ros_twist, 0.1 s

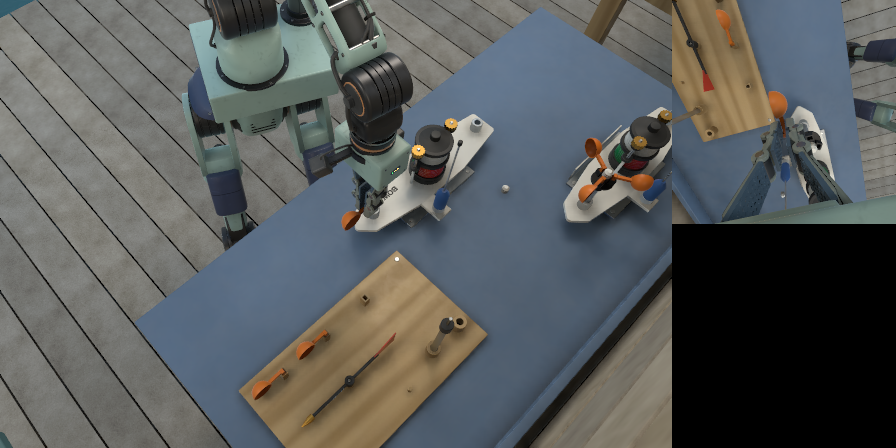R 445 99 210, 0 1 -100, -91 -41 0, 7. Base. Camera 867 -96 1004, -45 15 -88, 31 95 0

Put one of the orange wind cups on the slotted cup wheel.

twist: {linear: {x: -0.130, y: 0.042, z: -0.001}, angular: {x: -0.07, y: -0.06, z: 0.02}}
gripper: {position: 0.000}
cmd_vel: {linear: {x: 0.000, y: 0.000}, angular: {z: 0.00}}
